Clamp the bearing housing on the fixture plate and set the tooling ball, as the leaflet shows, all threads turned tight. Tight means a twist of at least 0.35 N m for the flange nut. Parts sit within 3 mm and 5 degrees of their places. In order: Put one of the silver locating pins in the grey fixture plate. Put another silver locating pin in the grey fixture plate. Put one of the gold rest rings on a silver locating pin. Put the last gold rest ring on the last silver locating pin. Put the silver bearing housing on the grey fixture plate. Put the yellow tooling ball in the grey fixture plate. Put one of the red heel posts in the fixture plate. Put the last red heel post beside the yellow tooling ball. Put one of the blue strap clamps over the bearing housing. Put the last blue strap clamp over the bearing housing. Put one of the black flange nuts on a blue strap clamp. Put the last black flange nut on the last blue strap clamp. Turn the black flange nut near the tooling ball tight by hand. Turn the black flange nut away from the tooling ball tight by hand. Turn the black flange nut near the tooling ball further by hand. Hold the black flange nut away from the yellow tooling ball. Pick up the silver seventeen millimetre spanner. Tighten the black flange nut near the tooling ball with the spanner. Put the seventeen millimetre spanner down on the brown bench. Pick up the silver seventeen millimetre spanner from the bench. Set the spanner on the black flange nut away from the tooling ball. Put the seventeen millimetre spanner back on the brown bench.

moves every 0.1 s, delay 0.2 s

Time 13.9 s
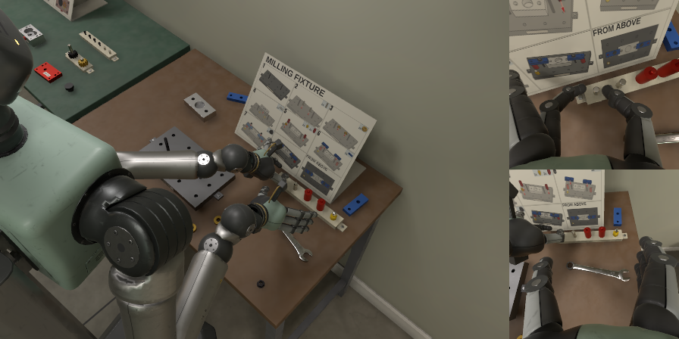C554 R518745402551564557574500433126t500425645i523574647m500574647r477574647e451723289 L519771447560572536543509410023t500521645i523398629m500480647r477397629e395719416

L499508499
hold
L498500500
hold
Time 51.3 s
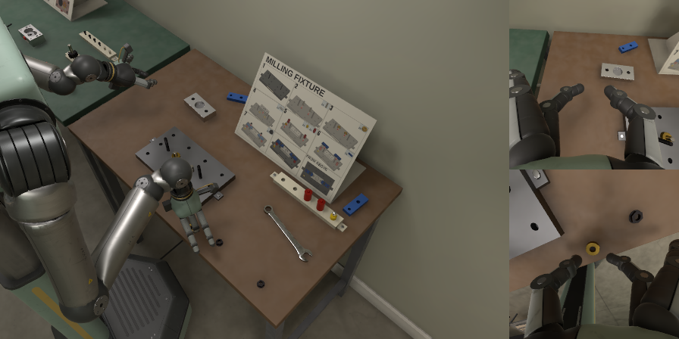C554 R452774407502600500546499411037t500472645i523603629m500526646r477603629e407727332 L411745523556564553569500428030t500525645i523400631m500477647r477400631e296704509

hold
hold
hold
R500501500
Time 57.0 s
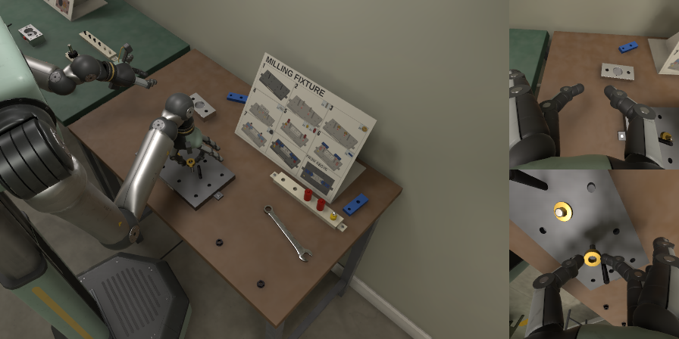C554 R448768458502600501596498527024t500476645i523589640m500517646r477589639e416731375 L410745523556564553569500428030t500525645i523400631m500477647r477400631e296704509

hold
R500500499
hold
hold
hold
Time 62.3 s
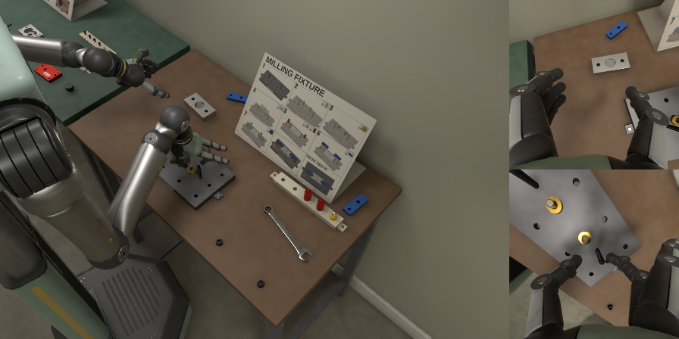C554 R453762449511598519599487510037t500472645i523599632m500526647r477599632e410732358 L420748521554574539544515411089t500558646i523450647m500451647r477450647e300707509

R513490471510515494500 L513507498501515511500t500490500i500503500r500503500e544520497
R513490469510516494500 L514508497501516511500t500496501i500504500m500504500r500504500e546507514
R517488461513520492500 L519511499500521513500t500501500i500501500m500501500r500501500e550497525
R521485454517524490500 L522513502500526515500t500500499e552485536
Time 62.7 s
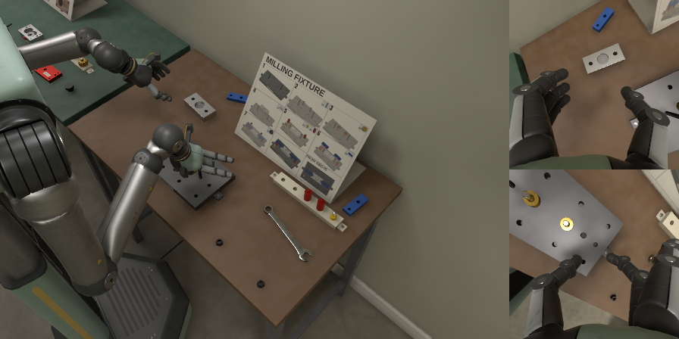C554 R458757437524592529597479486037t500472645i523599632m500527647r477599632e406730342 L425751520551581530522522405076t500549645i523455647m500455647r477455647e317716507

R525483451518526490500 L523513504499528516500t500498500i500501500m500501500r500501500e549472542
R527484450517527490500e415482500 L521514508498528515500t500485499i500507499m500507499r500507499e545467540
R530487451516528490500 L520515511497528513500t500498500i500500499m500499500r500500499e543467532
R537488455516528491500 L522517512496529513500t500499500i500498500m500498500r500499500e546468525
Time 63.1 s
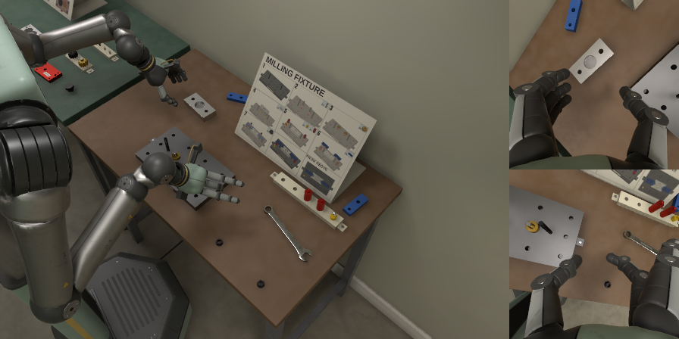C554 R468751421544581538585476452037t500472645i523599632m500527647r477599632e385726334 L434757520542590515485523404075t500549645i523456647m500456647r477456647e333710519

R544491464515525494500 L523515511496527512500e547470517
R547494474512522497500 L521513509497525510500e547472510
R543497485509518500500 L516512507497521508500r500499500e543478503
R535499493506514501500 L512511507498516507500e538481499
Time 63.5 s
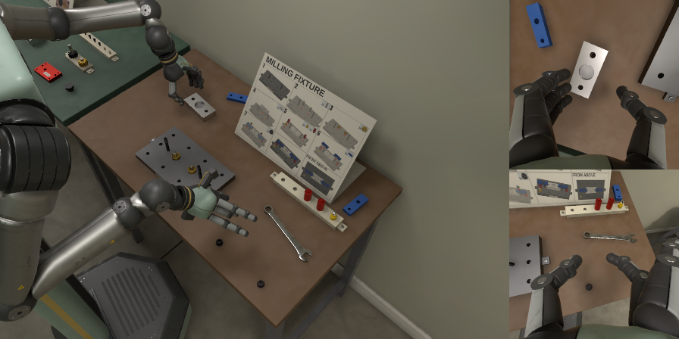C554 R484746403568566532555483418037t500472645i523599632m500527647r477599632e373721331 L442765526525597495443511419070t500545645i523456647m500457647r477457646e352696531

R525499496504509501500 L506512504498509505500e527486498
R517499497502506501500e514508518 L502512502499504502500e515491499
R508499497e509505512 L499507500
R501499499500501500500
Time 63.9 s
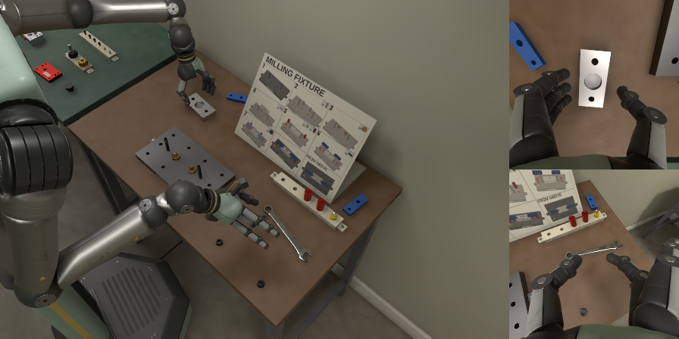C554 R501745399573564524537493407037t500472645i523599632m500527647r477599632e381727341 L448771529512598487424501435071t500545645i523456647m500456647r477456647e368687531

L498499499500500500500
R500499499
hold
hold
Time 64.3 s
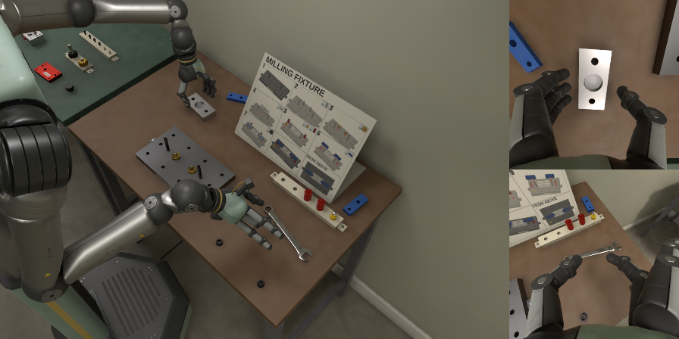C554 R503745398573564522534493406037t500472645i523599632m500527647r477599632e383728344 L448772529511598486423500436071t500545645i523456647m500456647r477456647e369687531

hold
hold
L500507499e504498499
L501515500e507497498
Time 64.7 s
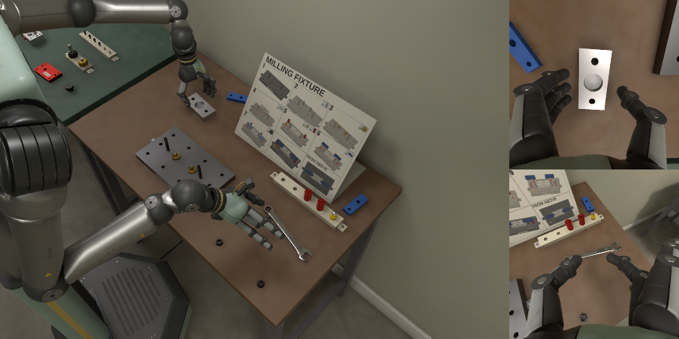C554 R503745398573564522534493406037t500472645i523599632m500527647r477599632e383728344 L448773529511598486423500436071t500545645i523456647m500456647r477456647e369687531

L501517500
L501516500
L500514499
L499509499
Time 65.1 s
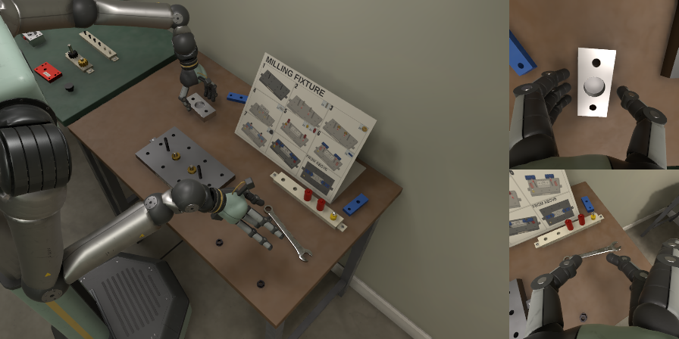C554 R503745398573564522534493406037t500472645i523599632m500527647r477599632e383728343 L449779529511598486423500436071t500545645i523456647m500456647r477456647e371686530

L499504499
hold
hold
Lt500499500i500502500m500502500r500502500
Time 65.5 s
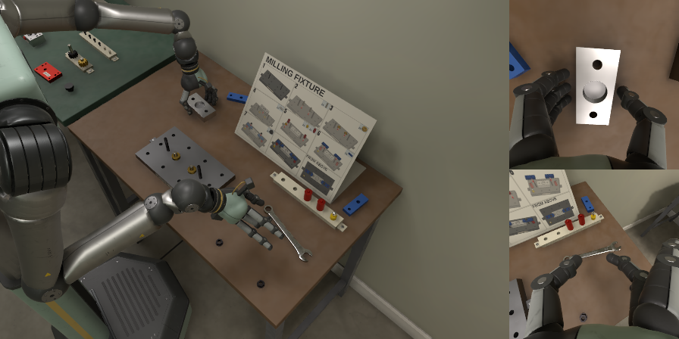C554 R503745398573564522534493406037t500472645i523599632m500527647r477599632e383728343 L449783529511598486423500436071t500545645i523456647m500456647r477456647e372688529

Lt500495500i500505500m500505500r500505500
hold
Li500505500m500505500r500505500
Lt500495500i500505500m500505500r500505500
Lt500495500i500505500m500505500r500505500
Lt500495500i500505500m500505500r500505500
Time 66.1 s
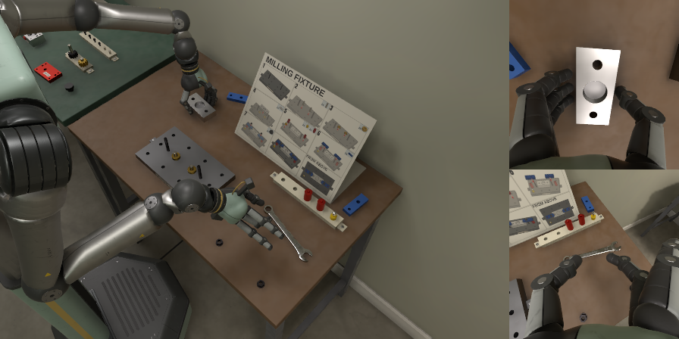C554 R503745398573564522534493406037t500472645i523599632m500527647r477599632e383728343 L449783529511598486423500436063t500541645i523460647m500461647r477461647e372688529

Lt500495500i500505500m500505500r500505500
Lt500500499i500505500m500505500r500505500
Lt500499500i500501500m500501500r500501500
Lt500489498i500504499m500505499r500504499
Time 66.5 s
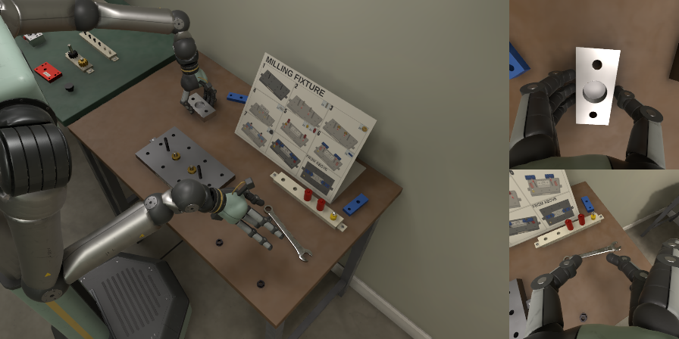C554 R503745398573564522534493406037t500472645i523599632m500527647r477599632e383728343 L449783529511598486423500436054t500538645i523467647m500467647r477467647e372688529

Lt500477495i500509498m500510498r500509498
Lt500470491i500514497m500514497r500513497
Lr500514497
Lt500472491i500515497m500516496r500515497
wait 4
L499498500
hold
hold
hold
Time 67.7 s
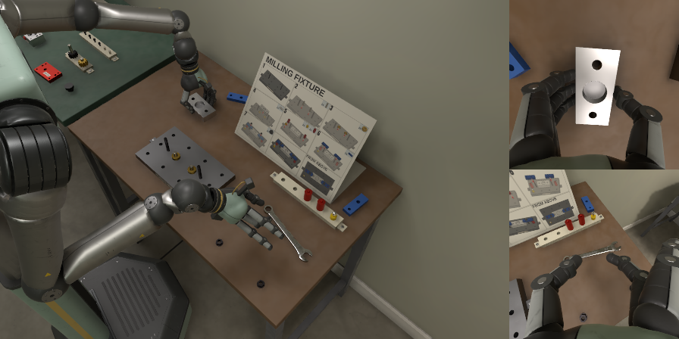C554 R503745398573564522534493406037t500472645i523599632m500527647r477599632e383728343 L449783529511598486423500436050t500535645i523467646m500467647r477467646e372688529

L499492499501499499500
L499485498502499498500
L500480490503499496500
L502478480503499494500
L505480468502498493500
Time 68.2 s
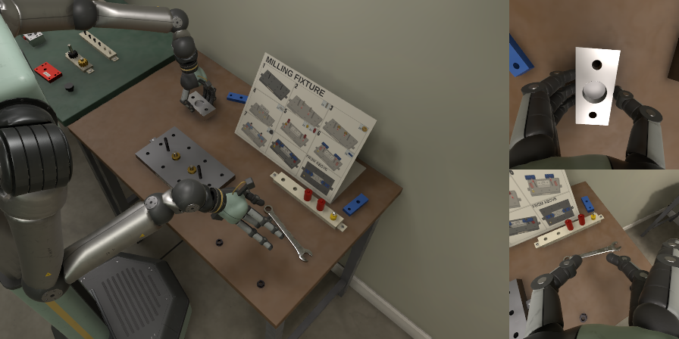C554 R503745398573564522534493406037t500472645i523599632m500527647r477599632e383728343 L449780529513598488424502435050t500535645i523467646m500467647r477467646e370688530

L508483456501497493500
L510484447501497492500
L511483443501497491500e500509494
L509483441501497492500e505509492
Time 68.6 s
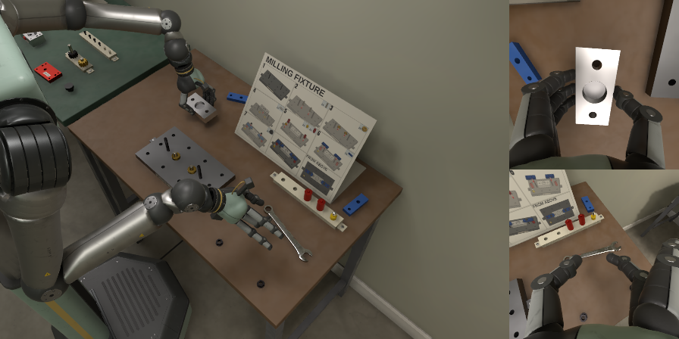C554 R503745398573564522534493406037t500472645i523599632m500527647r477599632e383728343 L451773517523597492426512433050t500535645i523467646m500467647r477467646e363690532

L505483441501497493500e509511489
L499484441500497496500e514512487
L492486442498498499500e519510484
L482490449497499505500e522501488
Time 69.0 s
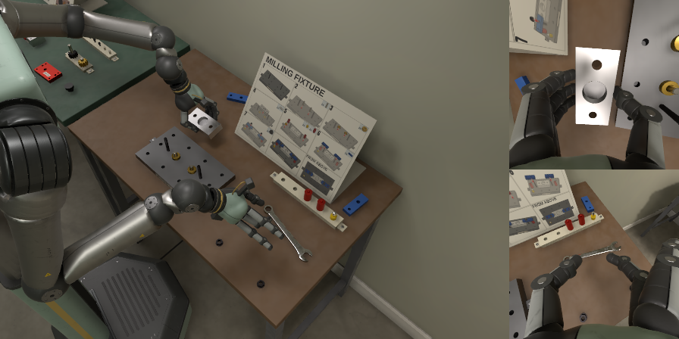C554 R503745398573564522534493406037t500472645i523599632m500527647r477599632e383728344 L455766491534594495432522430050t500535645i523467646m500467647r477467646e364695528

L473494459496500510500e526487496
L470498469496501512500e525480502
L473503480496502512500e515494496
L482507488497502511500e509503492
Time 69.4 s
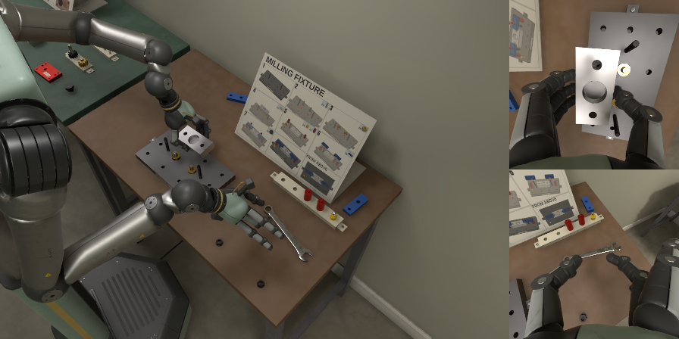C554 R503745398573564522534493406037t500472645i523599632m500527647r477599632e383728344 L448762469529595492432515428050t500535645i523467646m500467647r477467646e373695524

L491510494498501509500e510499494
L497508498e509494499
L499505500e504494502
L499502500e502494503
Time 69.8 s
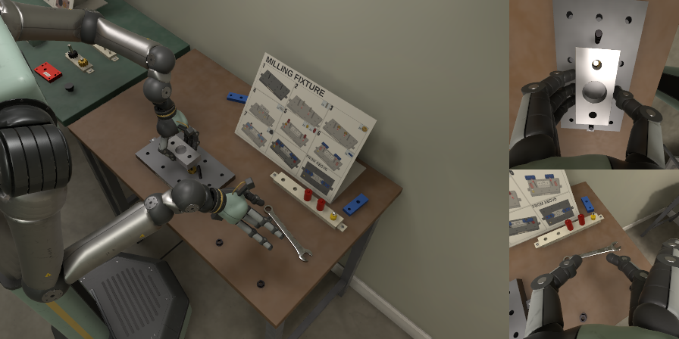C554 R503745398573564522534493406037t500472645i523599632m500527647r477599632e383728344 L440765463514598488430501429050t500535645i523467646m500467647r477467646e379693521

L498501500e503493503
L499500500e503494503
Le503494502
L499499500
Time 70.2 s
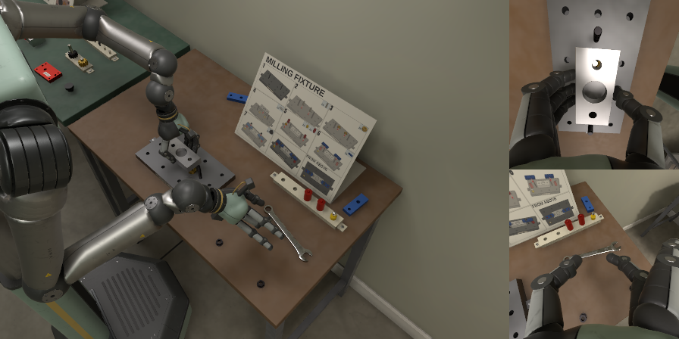C554 R503745398573564522534493406037t500472645i523599632m500527647r477599632e383728344 L440768463513598488429500429050t500535645i523467646m500467647r477467646e380691523

hold
hold
hold
hold
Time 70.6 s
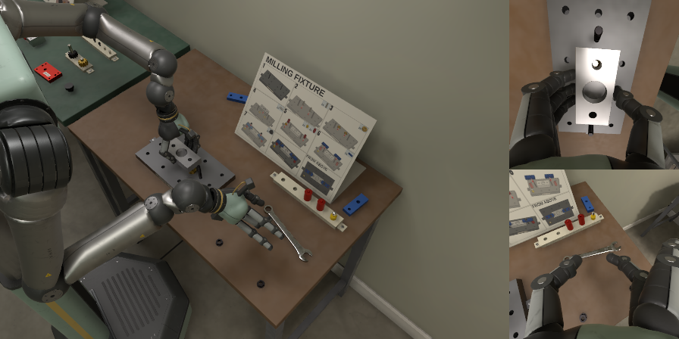C554 R503745398573564522534493406037t500472645i523599632m500527647r477599632e383728344 L440768463513598488429500429050t500535645i523467646m500467647r477467646e380690523

hold
hold
L498499500
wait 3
L499500500
L499502501500500499500
L499503501
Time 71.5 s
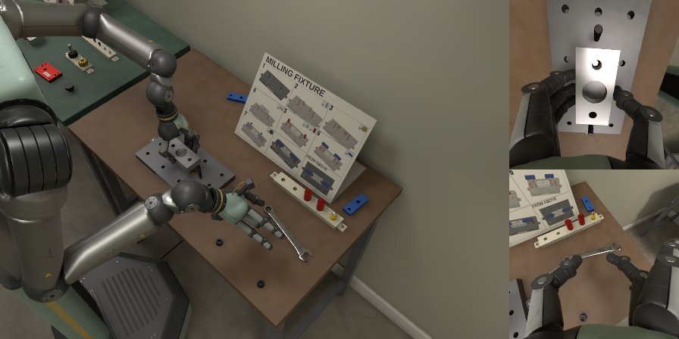C554 R503745398573564522534493406037t500472645i523599632m500527647r477599632e383728344 L440768463513598488429500429050t500535645i523467646m500467647r477467646e380690523

L499502500
L499502499
L499502499
L499501500
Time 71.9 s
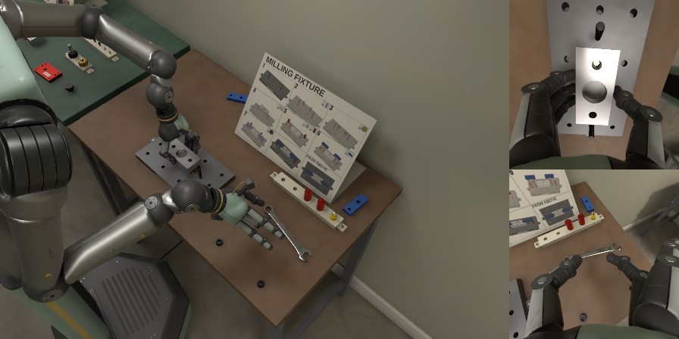C554 R503745398573564522534493406037t500472645i523599632m500527647r477599632e383728344 L440770463513598487429501429050t500535645i523467646m500467647r477467646e379690523

L499501500
hold
hold
hold
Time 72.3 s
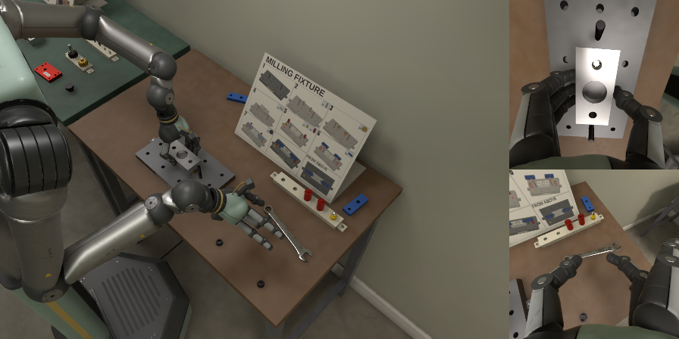C554 R503745398573564522534493406037t500472645i523599632m500527647r477599632e383728344 L440771463513598487429501429050t500535645i523467646m500467647r477467646e379691523

L499501500
L499505500
L499506500
L499505500t500479495i500512498m500512498r500512498
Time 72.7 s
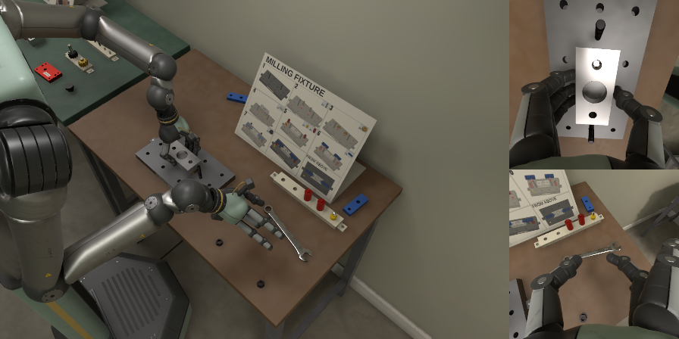C554 R503745398573564522534493406037t500472645i523599632m500527647r477599632e383728344 L440772463514598487429501429050t500535645i523467646m500467647r477467646e379691523

L499504500t500493499i500504500m500504500r500504500
L499502499t500501500i500499500m500499500r500499500
hold
Li500499500m500499500r500499500
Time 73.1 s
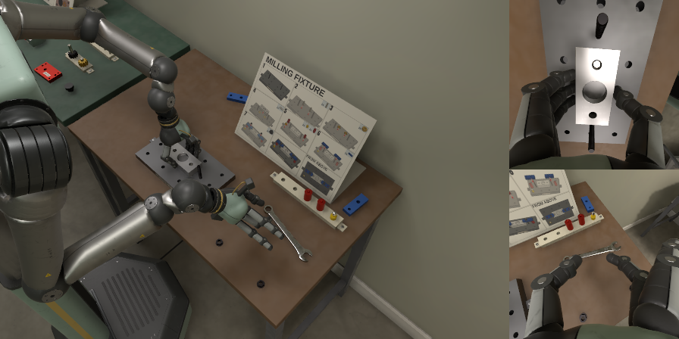C554 R503745398573564522534493406037t500472645i523599632m500527647r477599632e383728344 L440775463514598487429501429051t500536645i523467647m500467647r477467647e378693522

Lt500501500i500499500m500499500r500499500
Lt500503500i500497500m500497500r500497500
Lt500507500i500493500m500492500r500493500
Lt500509500i500491500m500491500r500491500
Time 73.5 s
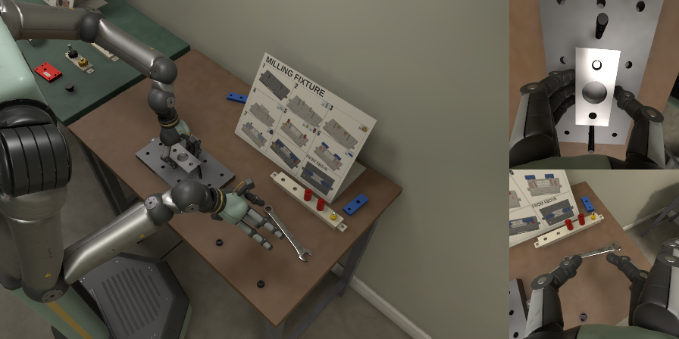C554 R503745398573564522534493406037t500472645i523599632m500527647r477599632e383728344 L440775463514598487429501429055t500537645i523465647m500465647r477465647e378693522

Lt500507500i500493500
Lt500504500
R500500500t500503500i500503497m500497500r500503497 L499497500t500501500
R507501502498498499500t500502499m500497499 L499491500500500498500
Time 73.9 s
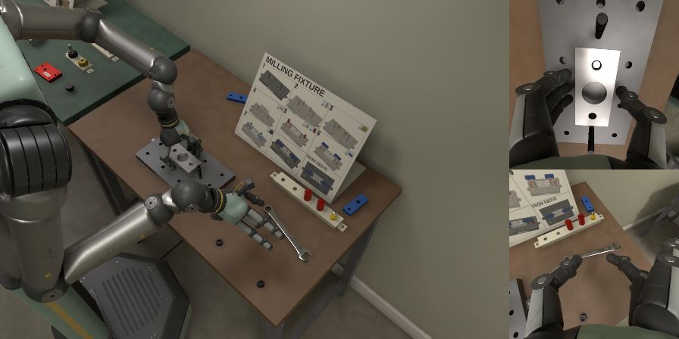C554 R503745398573564522534493406037t500472645i523599632m500527647r477599632e383728344 L440775463514598487429501429070t500544645i523457647m500457647r477458647e378693522

R516503504496496499500t500510497i500502498m500485495r500502499 L498483501500499496500
R525505506495495498500t500502500i500504497m500498500r500504497 L496477505500495494500
R533507508493492498500t500506499m500493498r500503497 L493476510501491491500e470512508
R541509510491489498500t500514496i500501499m500482494r500499501 L488480518501486487500e446531502
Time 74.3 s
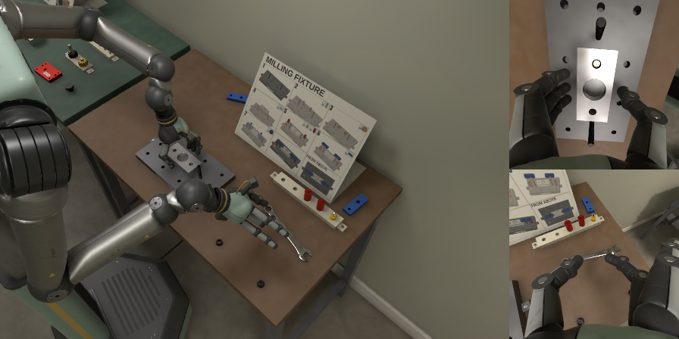C554 R507746399573564522537490408029t500475644i523599633m500522646r477599632e387729344 L440771463517598487430503429072t500545645i523456647m500456647r477456647e377692524

R546511512491486499500t500499501i500502498m500503502r500502498 L483485526501482484500e433525506
R545513511494484501500m500508503e545504532 L483487529501481483500
R543515510497482504500r500503497 L484488527501481483500
R536514510498482505500r500503497 L486489524501483485500e437499504
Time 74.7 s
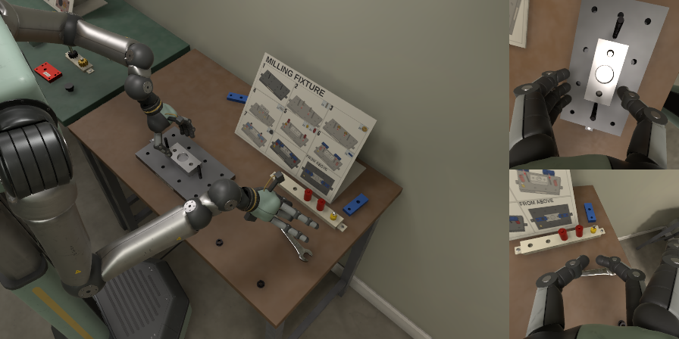C554 R525750404571565526550478416007t500484642i523601631m500509642r477600632e404731348 L436762471536593493447515416072t500545645i523456647m500456647r477456647e357699527

R528511507499484505500 L488490520501485488500e444501498
R523510504500487505500 L489492517500487490500e451498496
R522509504501487505500 L490492516500488490500e456495495
R521509505501488505500 L490491518500487490500e460494494
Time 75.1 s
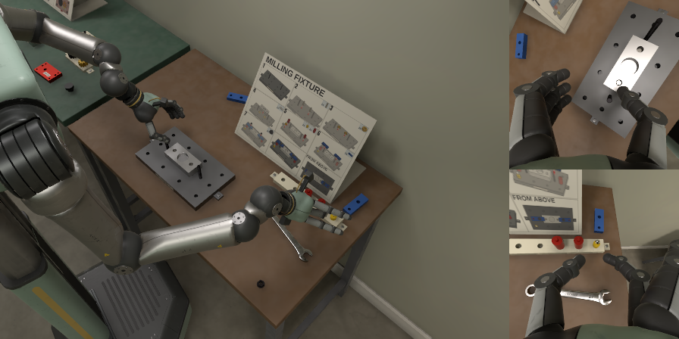C554 R541757408559571539571478433027t500477645i523603629m500522647r477600631e424730361 L431758482555583506474524406072t500545645i523456647m500456647r477456647e331699529

R518508504500489505500 L488492520500486490500e466496492
R516508503500490504500 L487492522500485490500e471501488
R515508503501490504500 L487491525499483490500e475507483
R510510502501492505500 L483490532498479489500e477509481
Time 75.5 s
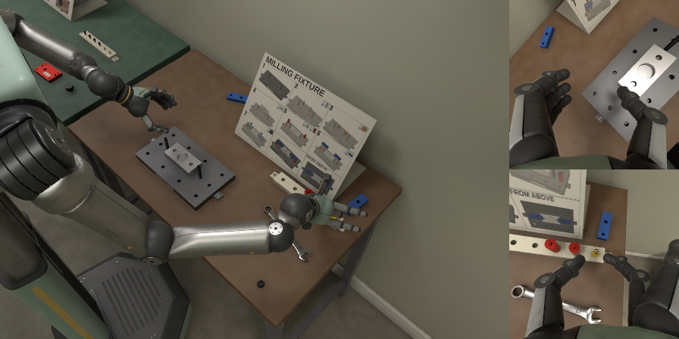C554 R550761410546574549583484447027t500477645i523603629m500522647r477600631e442724363 L427754489563576517496525403072t500545645i523456647m500456647r477456647e314697527

R505511500502494504500 L479490540497474488500
R501508500 L477490543496473490500
R500502500500499501500 L479491542495475492500
L482493537495478494500
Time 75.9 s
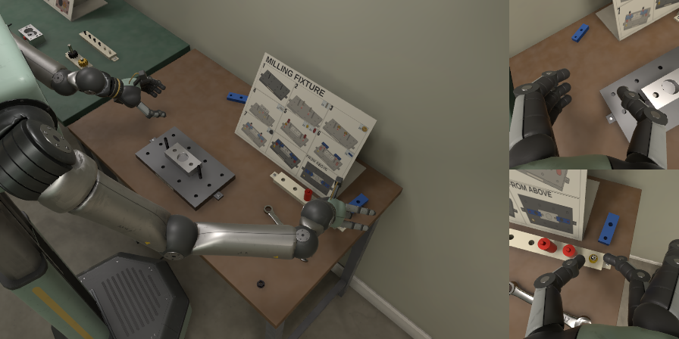C554 R555767411534576556590491458027t500477645i523603629m500522647r477600631e455716363 L419749506566566537535517408072t500545645i523456647m500456647r477456647e302699520

L485495530495482495500
L489495522496486496500
R499499499 L493496515498490497500
L496498508499495499500
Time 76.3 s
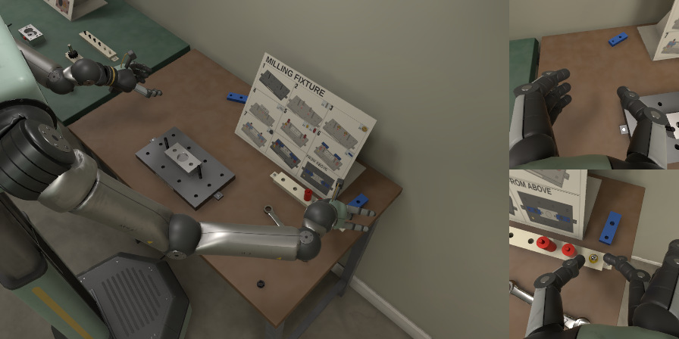C554 R555767412533576556591491458027t500477645i523603629m500522647r477600631e455715363 L412747521558564550562506421072t500545645i523456647m500456647r477456647e299696520

L498499503500498500500
hold
hold
R501506502 L499499499
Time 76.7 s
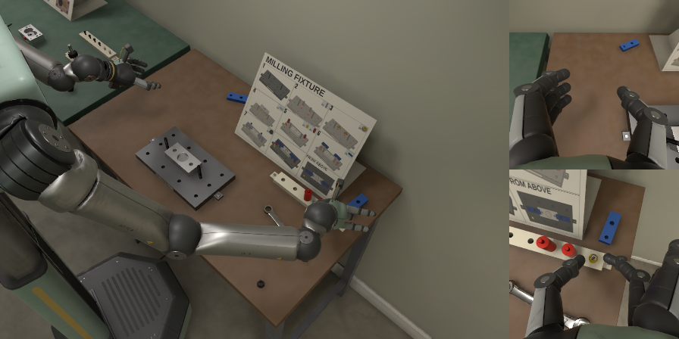C554 R555767412533576556590491458027t500477645i523603629m500522647r477600631e455715363 L410746524555564553567503426072t500545645i523456647m500456647r477456647e299696520

R502513504
R502516503
R502515501
R500512500
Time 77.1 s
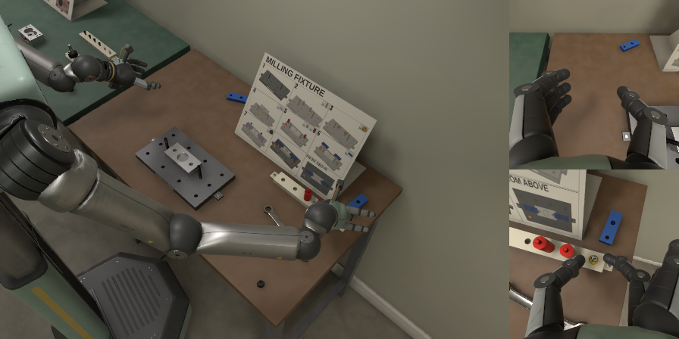C554 R556770413533576556591492458027t500477645i523603629m500522647r477600631e456715363 L410746524555564553567504426072t500545645i523456647m500456647r477456647e299696520

R499508500
R499504499
hold
R499499500
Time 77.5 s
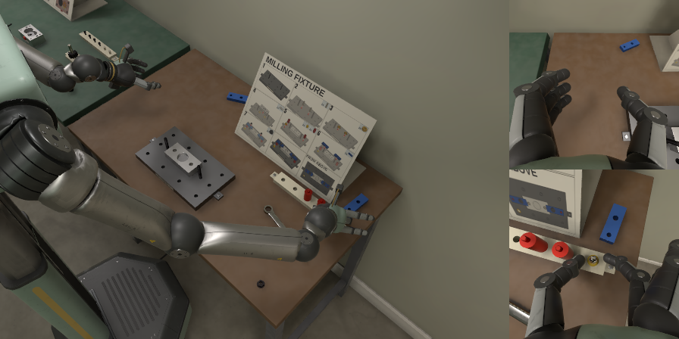C554 R557776413533576556591491458027t500477645i523603629m500522647r477600631e457714363 L410746524555564553567504426072t500545645i523456647m500456647r477456647e299696520

Rt500502500m500498500r500503498
Rt500505500m500495500
R499499499
Rt500505500m500495500
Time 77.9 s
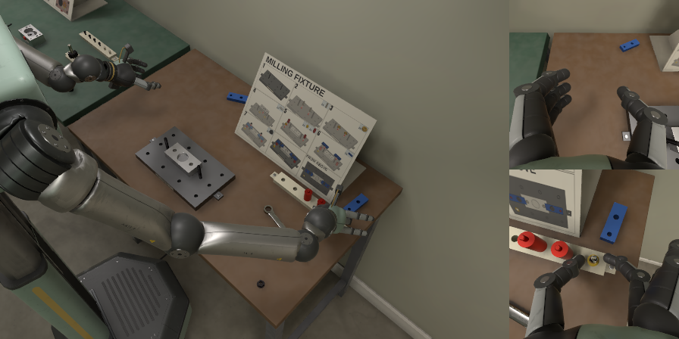C554 R557777413533576556591491458027t500477645i523603629m500522647r477601631e457714363 L410746524555564553567504426072t500545645i523456647m500456647r477456647e299696520

Rt500505500m500495500
Rt500505500m500495500
Rt500505500m500495500
Rt500505500m500495500
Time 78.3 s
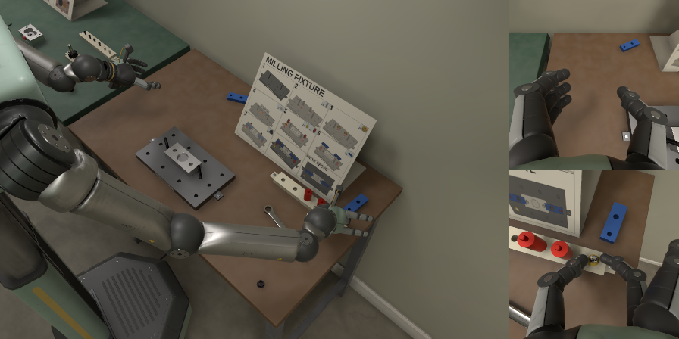C554 R557777413533576556590491458016t500483645i523603629m500516647r477602629e457714363 L410746524555564553567504426072t500545645i523456647m500456647r477456647e299696520

Rt500503500m500495500
Rt500502499i500499501m500496498r500499501
Rt500504498i500495504m500493497r500495505
Ri500494505r500494505
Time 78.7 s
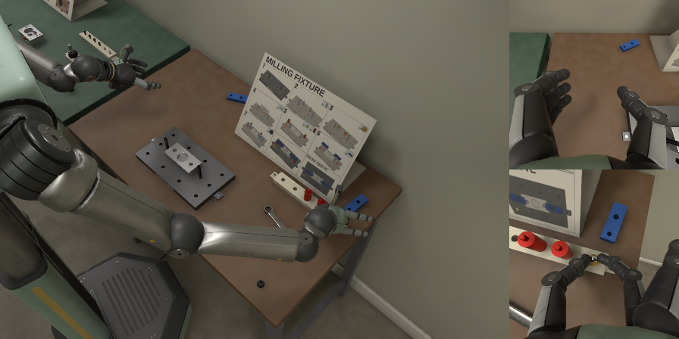C554 R557777413533576556590491458008t500486646i523603629m500512647r477603629e457714363 L410746524555564553567504426072t500545645i523456647m500456647r477456647e299696520

Rt500505498i500494505m500494498r500494505
Ri500494505r500495504
Ri500494504r500495503
Ri500496503
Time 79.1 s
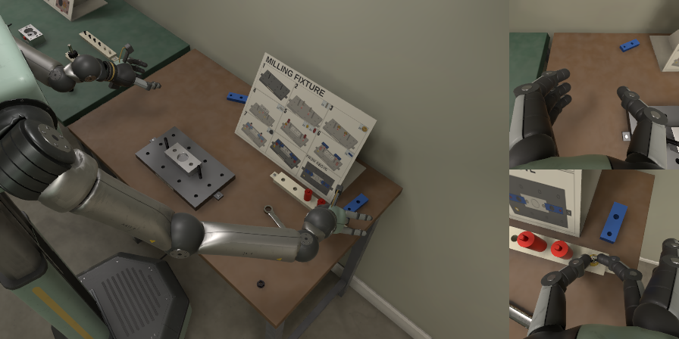C554 R557777413533576556590491458007t500486645i523597634m500511647r477597634e457714363 L410746524555564553567504426072t500545645i523456647m500456647r477456647e299696520

hold
Ri500499501r500498501
R499498500
hold
hold
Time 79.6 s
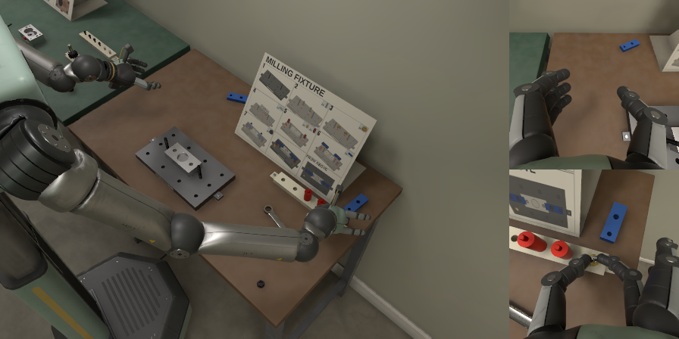C554 R557777413533576556590491458007t500486645i523592638m500511647r477592637e457714363 L410746524555564553567504426072t500545645i523456647m500456647r477456647e299696520

hold
Re503498496
R499498499e505495489
Re507493484
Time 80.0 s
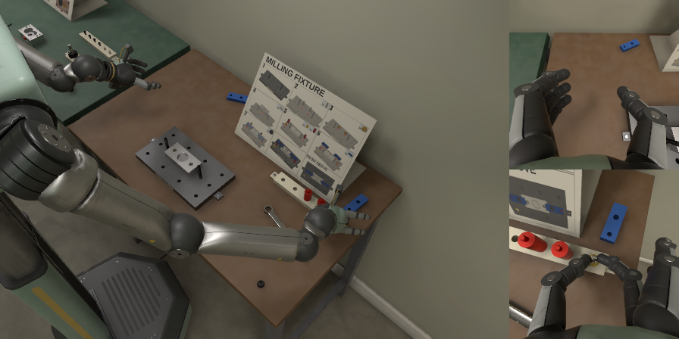C554 R557777413533576555590491458007t500486645i523591638m500511647r477591638e457714363 L410746524555564553567504426072t500545645i523456647m500456647r477456647e299696520

Re508492483
R499499499e509491483
Re509490485
Re509490486
